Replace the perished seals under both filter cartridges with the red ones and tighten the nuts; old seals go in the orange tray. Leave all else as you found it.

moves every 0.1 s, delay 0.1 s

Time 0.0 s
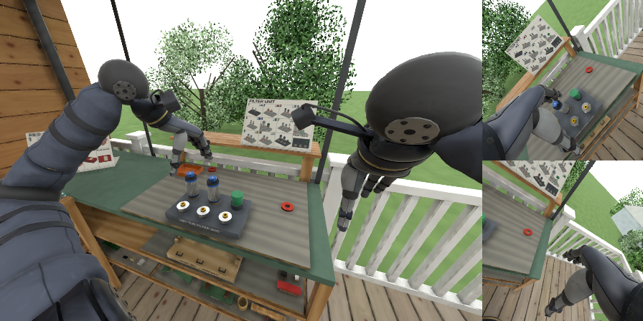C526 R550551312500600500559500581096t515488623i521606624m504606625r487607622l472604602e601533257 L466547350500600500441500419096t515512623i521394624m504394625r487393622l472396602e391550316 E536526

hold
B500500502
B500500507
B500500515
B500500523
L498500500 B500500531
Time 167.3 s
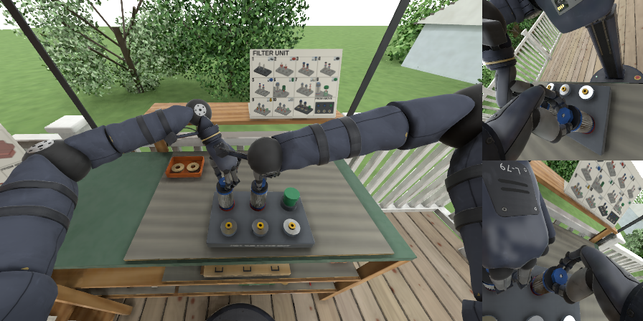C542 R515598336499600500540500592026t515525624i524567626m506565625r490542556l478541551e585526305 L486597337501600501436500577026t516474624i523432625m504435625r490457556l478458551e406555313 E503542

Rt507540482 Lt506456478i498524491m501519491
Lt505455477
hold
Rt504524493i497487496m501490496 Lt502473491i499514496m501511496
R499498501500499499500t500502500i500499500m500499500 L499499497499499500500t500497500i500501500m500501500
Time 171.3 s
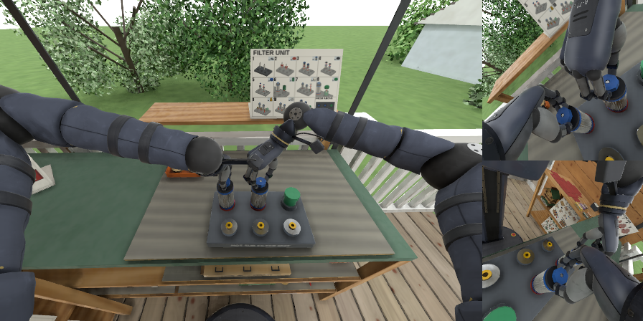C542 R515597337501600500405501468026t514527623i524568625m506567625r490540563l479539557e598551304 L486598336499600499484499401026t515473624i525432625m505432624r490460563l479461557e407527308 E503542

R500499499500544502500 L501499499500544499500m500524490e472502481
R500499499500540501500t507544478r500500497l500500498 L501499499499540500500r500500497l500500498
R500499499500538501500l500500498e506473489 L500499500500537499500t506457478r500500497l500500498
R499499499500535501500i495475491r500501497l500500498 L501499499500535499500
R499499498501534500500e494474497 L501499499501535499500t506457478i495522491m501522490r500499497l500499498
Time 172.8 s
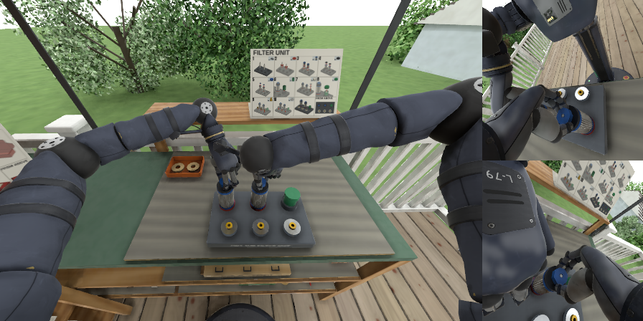C542 R515597336499600500549501587024t510527623i525567625m505565624r490543555l478542551e581525306 L486597336501600500446501584025t517474624i525434625m504434625r490457556l478458551e410554315 E503542

Rt513541481i495478492m501483492
Rt513540482
Rt508526492i496486496m500489496 L501499498500500501500t501475492i497512497m501511496
R498499502500499500500t501505499i500497499m499498499 L501499498500499501500t500496499i499502499m500502499
R498499502500497500500t498499500i501501500m499501500 L501499498500497501500t500501500i500499500m500499500
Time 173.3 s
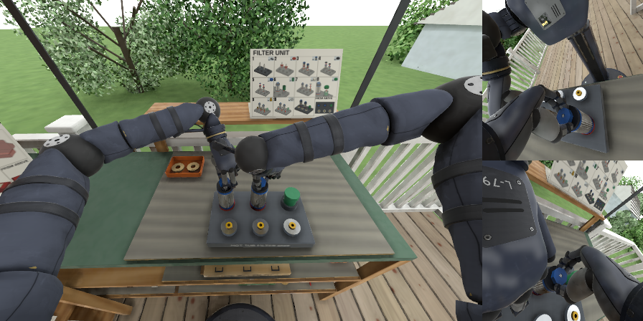C542 R515597336500600501552500585025t512526624i525567625m505565625r490543555l478542551e578525307 L486597337501600500449500586026t517475624i525434626m504434625r490457556l478458551e412554316 E503542

R499499501500495500500t499498500i501502500m500502500 L500499498500495501500t500502500i500497500m500497500
R499499501500485500500t500498499i501504500m500503500 L500500499500486501500t500502499i500496500m500496500
R499500501499464499500t501494499i500506500m501506500r500499501l500499501e530501489 L500500499500465500500t500504499i500494500m500493500r500501501l500501501e471498486
R500500500500449499500t504493500i499506500m501509500r500499502 L499500499500449500500t499505500i500493500m501493500r500501502
R501499498500445500500t505494500i498504500m501506500r500499505l501498505e550508477 L499499499500445500500i499495500r500502506l501502505
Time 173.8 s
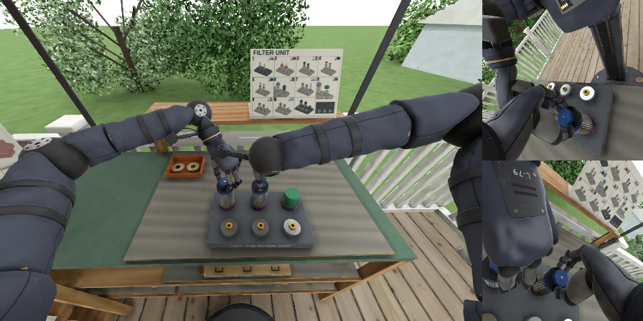C542 R514597336500600500516500599037t510520623i526573625m505571625r490543556l478541551e585525304 L486597336500600500421500561037t517481624i525428625m504428625r490458556l478459551e406554313 E503542

R501500498500447500500t504498501m501503500r500497505l501499504 L500500499500447500500t499501500m502498500r500501504l501501504e466483476
R501500500501453500500t502501500r500498507l501498504e531503480 L500500500500453500500t499499500r500501507e476470480
R501500501501459501500i499500500l500499505 L499500500500460499500t499498500l501501503e486459483
R501499501500462501500t500502500r500501503 L499500500500463499500r500501504
R501500500500464500500r500500502 L499500500500464500500r500500502l501501503e500471492
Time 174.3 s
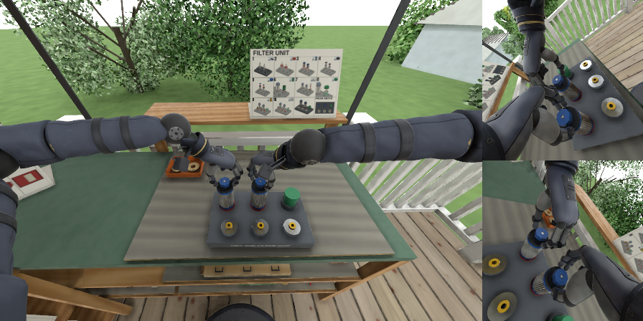C542 R514597336500600500434500575043t515517624i524575625m506575625r490540564l478539558e604528294 L486597336500600500403500478043t515482624i524425625m506425625r490460565l479461557e390541302 E503542

R500500501500466500500e508520500 L500499500500465500500l500500502e504472495
R500500502500467501500r500500501e508537505 L500499500500466500500
R500501501500465500500e504549509 L501500500500465500500
R501501500500462500500 L501500500500462500500
R501501500500459500500 L500500501500460500500
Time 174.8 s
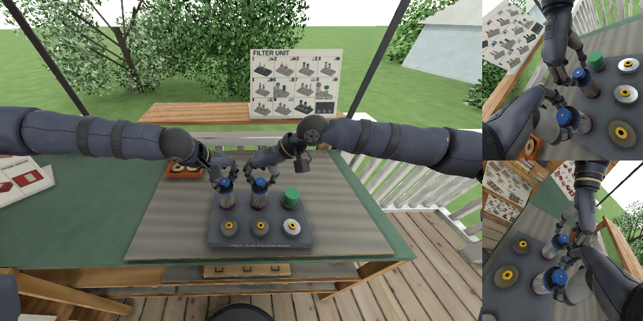C542 R514597336500600500402500520042t515518624i524575625m506575625r490540566l478539559e608542295 L486597336500600500437500423042t515482624i524425625m506425625r490460566l479461559e393529300 E503542

R500500500500455500500 L500500501500455500500e533489518
R499500500500448499500 L500500500500447500500
R500500501501442500500 L500500500500442501500e556487523
R500501501501440500500 L501501500499440501500
R500500500500454499500 L501500500500453501500
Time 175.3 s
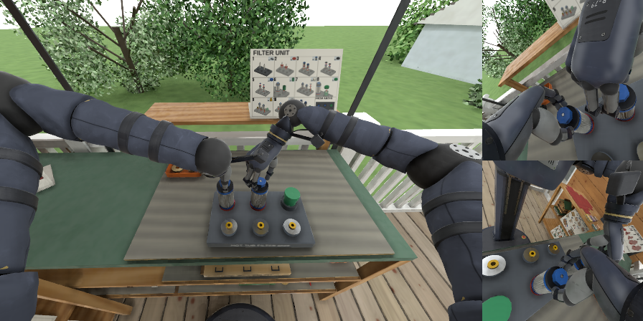C542 R515597336499600500427499432042t515518624i524575625m506575625r490540566l478539559e594553306 L486597336501600500525500403042t515482624i524425625m506425625r490460566l479461559e412523310 E503542

R499500499500478499500 L500500499500477501500
hold
R500499499500499499500
hold
hold
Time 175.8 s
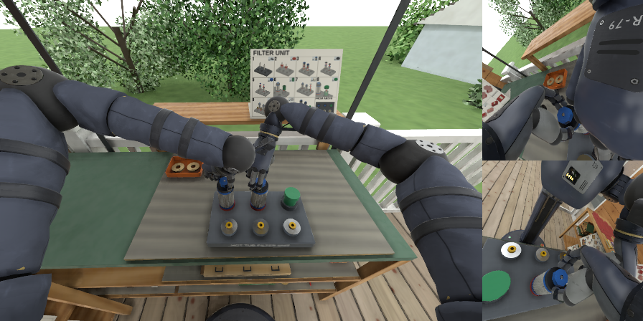C542 R515597336499600500451499413042t515518624i524575625m506575625r490540566l478539559e584554311 L486597336500600501554500416042t515482624i524425625m506425625r490460566l479461559e423523314 E503542

R500501501501501500500t500508500i500492500m500492500 L500500500499501500500t500492500i500509500m500508500
R500501500501502500500t500511500i500488500m500489500 L500500499500502500500t500488500i500512500m500512500
R500500499500504500500t500511500i500488500m500489500 L500500499500503500500t500488500i500512500m500511500
R500500499500508500500t501506499i499498499m500498499e506497498 L501500499500507500500t500498499i499502499m500501499e496496498
R501500500500524500500t503525492i498491496m500490495r500500498l501501498 L501501498500521500500t502481493i498509496m499508495r500500498l500499498
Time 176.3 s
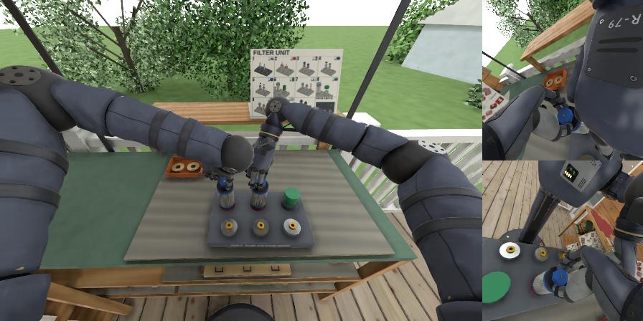C542 R515597336499600500447500415029t515523625i524567626m506568626r490540566l478539559e585554310 L486597336500600500551500414029t515475625i525431627m506431627r490460566l479461559e423523313 E503542

R501500500500541500500t505541481i497483493m499483491r500500497e535499485 L501501498499537500500t504464484i497518493m499517491r500500497l501500497
R500500500500549500500t506543478i497478492m499479490l501501497 L501500499499547500500t505458479i497523491m499521490l501499497
R500499500500551500500t506544478i497476491m499476489r500500497e539491477 L500499499500552499500t504460481r500500497l501499497e451509479
R500499500500550501500r500500497l500500498 L500499499500553499500t505458479i496525491m500524490r500500497
R499499500500548501500m500477490l500500498e527481479 L501499499500552499500l500500498e462505477
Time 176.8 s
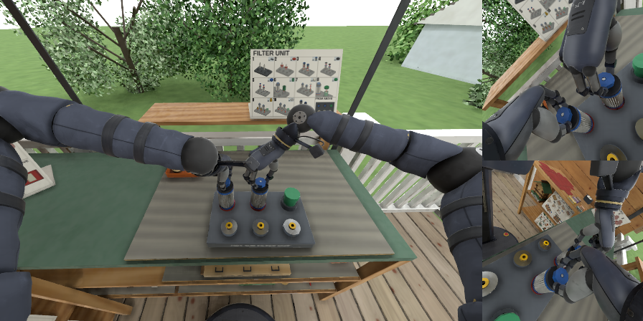C542 R515598336501600500402501478026t516527624i523568625m504568624r490540562l479540556e601552302 L486598336500600499477499403026t515472623i524431625m505431624r490460562l479460555e405525307 E503542

R499499500500542501500t505543478r500500497l500500498e517474484 L501499499500545499500r500500497l500500498
R500499500500536501500 L501499499500538499500
R500499500500533501500r500501497l500501498 L501499499500535499500i498525491r500499497l500499498
R500499500500532501500 L501499499500534499500
R500499501500532501500e495477498 L502499499500534499500e493526504
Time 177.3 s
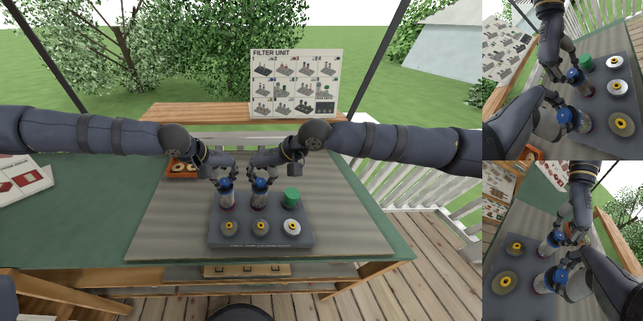C542 R515597336500600500412500547025t515527624i524568625m503567624r490541558l478541553e609540294 L486597336500600500416500446026t517473624i522432625m505432625r490459558l478459552e392528299 E503542

R500499501500532500500t505543478i497476491r500501498l500501498 L502499498500534500500t503457478m501522490r500499498l500499499e494541508
R500499501500535500500 L502499498500536500500e501547512
R500499501500540500500 L502499498499539500500
R501499501500544500500t510543478i495478492r499501499 L502499497499541500500t500457478i498524492m499521491r500499499
R501499502500544500500e467492519 L502499497499541500500
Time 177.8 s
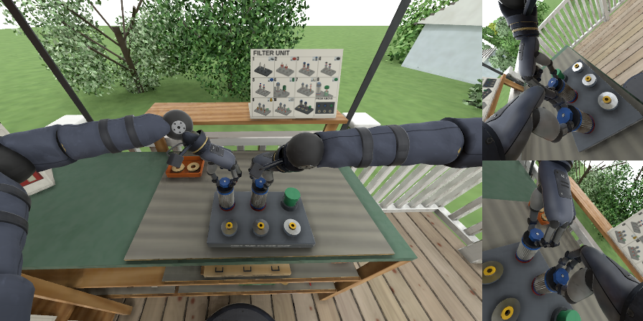C542 R514598336499600500459500591024t509528623i526565625m503567624r490542556l478542551e604532296 L486598337500600501400500510026t520473624i523432625m507433625r490458556l478458551e392546303 E503542

R502499502500543499500 L501499497498538500500t497457478
R502499501500539499500t515543478m502478490r500501500 L501500496498534500500
R503499501500535499500t516542480m502479491e468492513 L501499496499530500500
R503499501500530499500t517541480i495481492 L501499497499527501500t494457478
R503499500499526499500t518539481m501480491 L501499497499523501500
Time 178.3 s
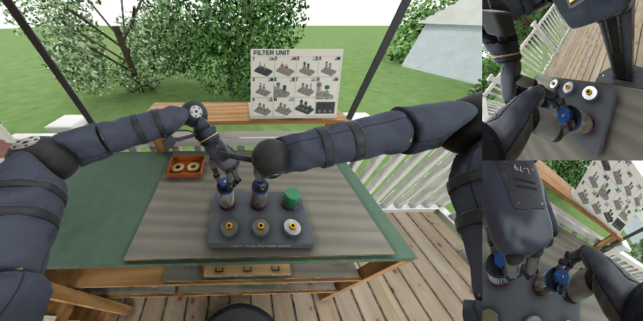C542 R514597336499600501527500596023t506528623i526564625m505568625r490543556l478542551e588528305 L486597336501600501424501565025t523473624i523432625m506434625r490457556l478458551e403552311 E503542

R503499500499521499500t519538483i494482493m500480492 L501499497499519501500t491457478m500519491
R503499500499516499500t520537484i494483494m500481492 L501499497500515501500
Rt521536484 L500499497500509501500e507498503
R503499499m499482492 Lt489457477
Rt522535484 L501499497
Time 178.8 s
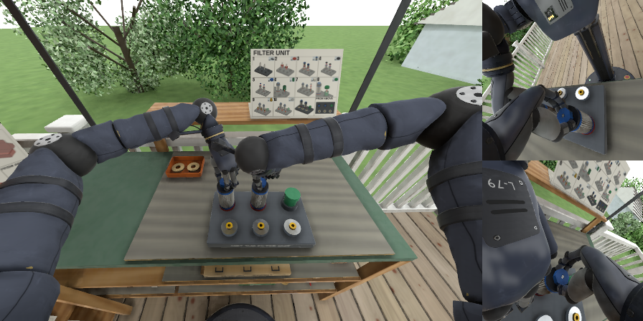C542 R514598336499600501550500586025t507527623i526565625m507568625r490543556l478542551e580528308 L486598336501600500441500581024t523473624i523433625m506434624r490457556l478458551e410553315 E503542

Rt520536485m498484494 Li497521492
Rt514524492i497487496m499490496 Lt493469488i498513496m500512495
Rt503506499i499497499m501498499 Lt498493498i500503499m500503499
R500499500500499500500t500499500i500501500m501501500 Lt501501500i500498500m500499500
R500499500500496500500t500498500i500502500m501503500 Lt500502500i500497500m501498500
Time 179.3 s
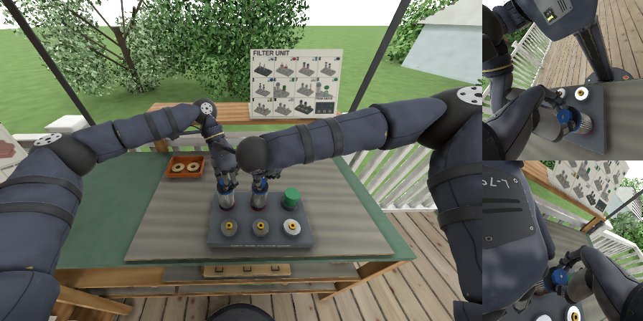C542 R515598336499600501550500586027t508526624i525567625m507568624r490543556l478542551e580528308 L486598336501600500442500581026t523475624i524434625m505434625r490457556l478458551e410552315 E503542

R500499500499491500500t501497500i500503500m500504500 L501497499t499502500i500496500m500496500
R500500500499481500500t501495500i500505500m500505500r500500501l500500501 L500491499t498504500i500495500m500494500r500500501l500500501
R500500499500471500500t504491500i500507500m500508501r500498504l501498503 L499483500500498500500t494510500i500490500m500490500r500500503l501502503
R501500499500467500500t505494501i499505500m500504501r500499503l500499503e529501487 L496477500500491500500t492509500r500501503l500501503
R501500499500471500500t505498501r500498506l501498505 L488475501500484501500t494505500m501495500r500502506l501502505
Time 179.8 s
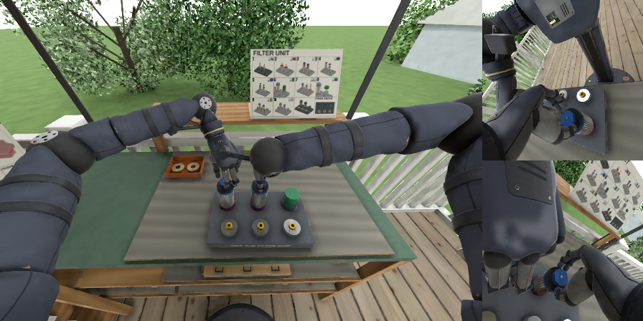C542 R514597336500600500518500598042t511518624i525574626m507575625r490542558l478541553e587529305 L485592336501600500440500580043t520483624i524425625m505425625r490458558l478459553e410551315 E503542

R500500499501483500500m499499500 L471476503499477500500r500501504l500501503e465487480
Rt502502500r500500504l500500503 L456478505500472500500t499499500r500500504l500500502e455487471
Rr500500502l500500502 L446482506500472500500t499499500r500500502l500500502e452494465
Rr500500502l500500502 L445486506500472500500r500500502l501501502e456498463
Rr500500502 L450490506499471500500r500500502l501501503e461499462
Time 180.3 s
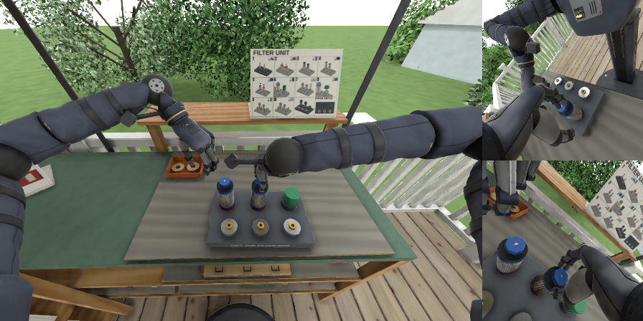C542 R515597336500600501497499600042t515518624i524575626m506575625r490541564l478540558e595530302 L465581338500600500410500545048t515485624i524421625m506422625r490459564l478460557e391545303 E503542

Rr500500502 L460492505500473500500r500500502e469499465
Rl501500501 L475495503500479500500r500501501e480499475
L489498501500485500500r500501501
L497499501500492500500
hold
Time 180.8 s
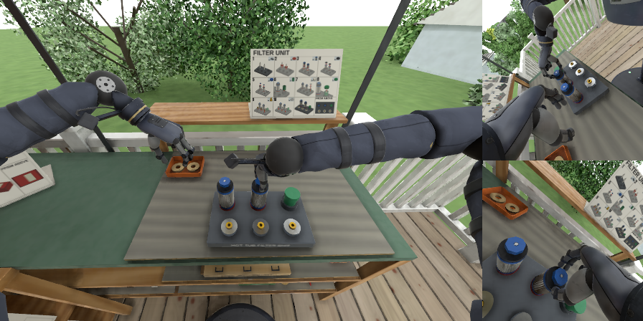C542 R515597336500600501497499600042t515518624i524575626m506575625r490541566l479539560e595530302 L450578340501600500400501506048t515485624i524421625m506422625r490460566l479461560e376544287 E503542

hold
hold
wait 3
R499499499 L499500499
hold
hold
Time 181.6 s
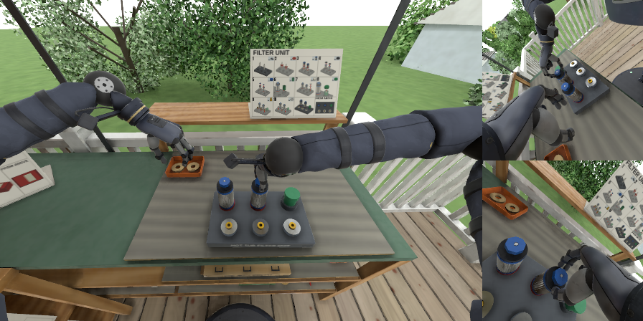C542 R514597336500600501497499600042t515518624i524575626m506575625r490541566l479539560e594530302 L450578340500600500400500505048t515485624i524421625m506422625r490460566l479461560e375544286 E503542

R500500500
Rt500502500i500498500m500498500
R501500500499501500500t500510500i500489500m500490500
R500500500499502500500t500512500i500488500m500488500
R500500500500503500500t500503500i500497500m500498500
R500501499500504500500t502515496i498494498m500494497r500500499l500500499
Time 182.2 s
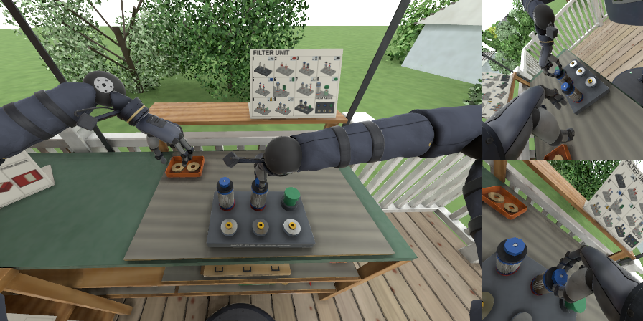C542 R514597336500600500499500600029t515524625i524568626m506569626r490541566l479539560e594529302 L450578340501600500400501505048t515485624i524421625m506422625r490460566l479461560e375545286 E503542

R500501499500505500500t504533487i497485495m499486493r500500497l500500497
R500500500500506500500t506544478i497477491m499478489
R500500500500512500500r500500497
R501499500500519500500t507544478i497475491m500475489r500500497l501501498
R501499501500519500500l501501498e481495507
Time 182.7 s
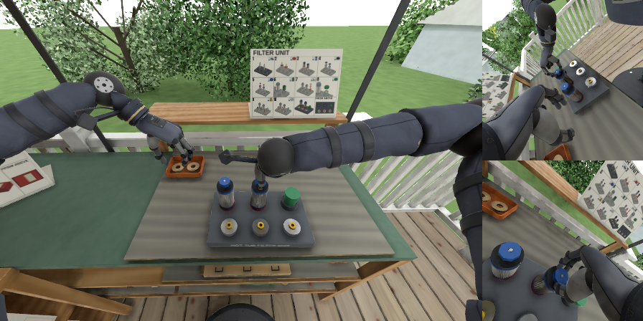C542 R514597336499600500515500599025t513528624i525568625m505569625r490541563l479539557e591529304 L450578340501600500400501505048t515485624i524421625m506422625r490460566l479461560e375545286 E503542

R500499501500516500500m499475489r500500497l501501498
R500499500500511500500t511544477r500500497l500500498
Rt513543479i494479492l500500498 L501500500
Rt515541479i494480492m497476489r500501497l500500498
Rt516540481m498476490l500500498
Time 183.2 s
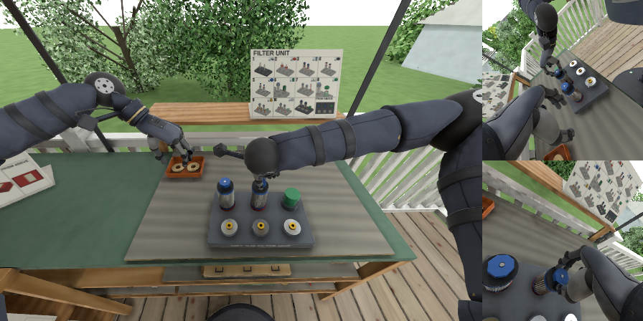C542 R514597336499600500534500594024t508528623i527565625m507569625r490541559l479540553e584529306 L450578340501600500400501505048t515485624i524421625m506422625r490460566l479461560e376545286 E503542

Rt515536485i495482494m499479492
Rt507518495i497492498m501491497r500499500
Rt499500500i500499500m501501500r500499501l500500501
Rt499498500i500501500m501502500
Rt500497500i500503500m501503500r500500501
R501493499t500497500i500504500m500504500
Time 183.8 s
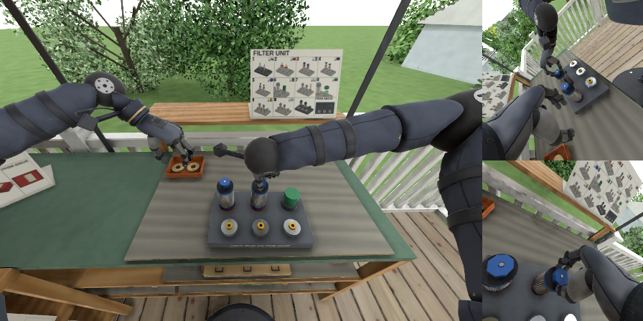C542 R514597336499600500534500594028t508525624i528567626m507570625r491541558l478540552e584528306 L450578340501600500400501505048t515485624i524421625m506422625r490460566l479461560e376545286 E503542

R501484499t503490500i499509500m500509500r500500502l500500502
R508476501500497500500t504490500i497511499m500509500r500500504l501498503
R518472503500493500500t505493501i497507500m500504500r500499504l501498503
R535472505500490500500t504498500r500498503l501498503
R551476507500490500500r500500502l500500502e555498463
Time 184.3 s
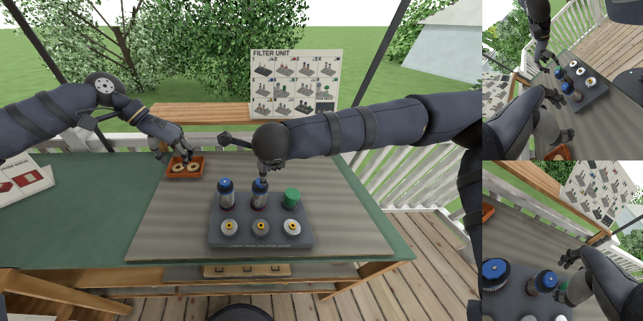C542 R518588337499600500530500595049t512515624i525579625m507580625r491540562l479539556e591525302 L450578340501600500400501505048t515485624i524421625m506422625r490460566l479461560e376545286 E503542

R558481508500490500500r500500502l500500502e557504457
R557486508500490500500t501500500i499500500e552512457
R546491507500490500500r499500502l500500501e539514464
R531494505500490499500l500501501
R516497503500493499500
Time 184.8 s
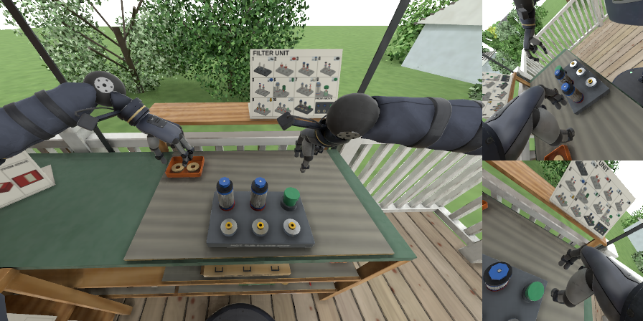C542 R546578341499600500511500599048t515515624i524579626m507579625r490540565l479538558e617528281 L450578340501600500400501505048t515485624i524421625m506422625r490460566l479461560e375545287 E503542

R506499501l500501501
hold
hold
hold
hold
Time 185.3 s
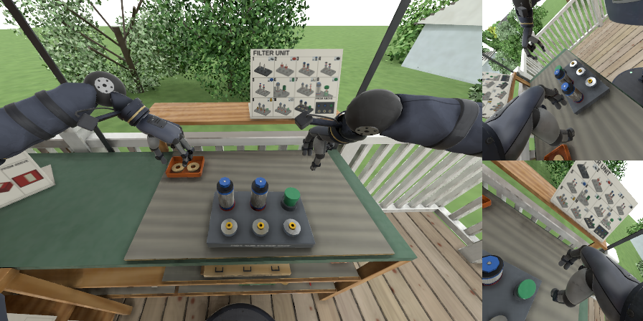C542 R550578341500600500505500600048t515515624i523579626m507579625r490540566l478539559e621530277 L450578340501600500400501505048t515485624i524421625m506422625r490460566l479461560e376545286 E503542

hold
hold
hold
hold
hold
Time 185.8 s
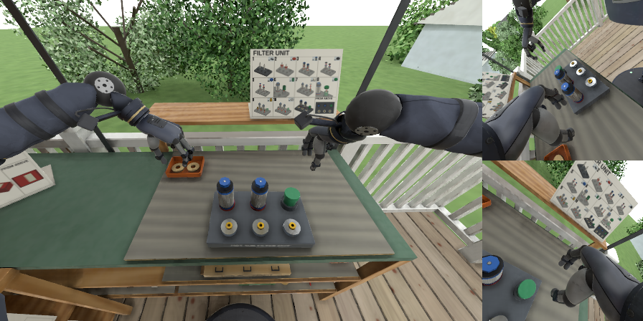C542 R550578341500600500505500600049t515515624i523579626m507579625r490540566l478539559e621530277 L450578340501600500400501505048t515485624i524421625m506422625r490460566l479461560e376545286 E503542

done
